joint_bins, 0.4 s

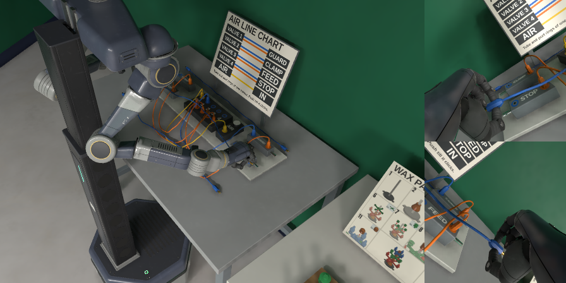R joints 3 -39 38 105 104 -32 -106, 312 -396 968, 54 -23 -81, 84 10 54, 4, tips 18 33 107, 18 59 108, 7 44 66, -10 42 59, -22 41 53. L joints 3 -43 30 112 90 -36 -78, 311 305 967, 47 -9 -88, -88 1 -47, 4, tips 17 -33 107, 19 -58 108, 7 -44 67, -10 -41 60, -21 -41 54. Torso joints 745. Base. Camera -377 -1048 1980, 45 56 -70, 79 -61 1

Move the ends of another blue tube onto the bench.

117 108 112 135 10 165 235 0 128 128 128 128 128 128 128 128 128 128 127 129 128 128 128 130 115 117 125 69 140 166 1 128 128 128 128 128 128 128 128 128 128 128 128 128 128 128 128 128 128 128
